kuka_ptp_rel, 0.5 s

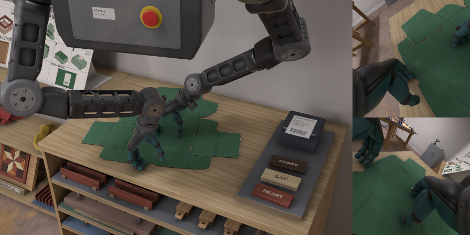R joints 46 20 -107 80 70 -22 -33, 311 44 17, 0 1 -100, -6 100 1, 62, tips 17 8 124, 21 87 126, 4 84 125, -12 86 122. L joints -25 14 -51 104 -16 -89 148, 130 41 28, 1 -42 -91, 6 -90 42, 52, tips 15 -13 124, 19 -80 125, 4 -81 126, -12 -81 122. Torso joints 716. Base. Camera -904 -357 897, 81 24 -54, 28 -96 -2

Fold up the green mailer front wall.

R: GRIP(61.4)
L: PTP_REL {A1 0.32, A2 -0.31, A3 0.49, A4 -0.22, A5 0.43, A6 -0.28, A7 -0.52}
L: GRIP(52.7)
L: SET_index({index_x 1.4, index_y 0.2, index_z -0.5})
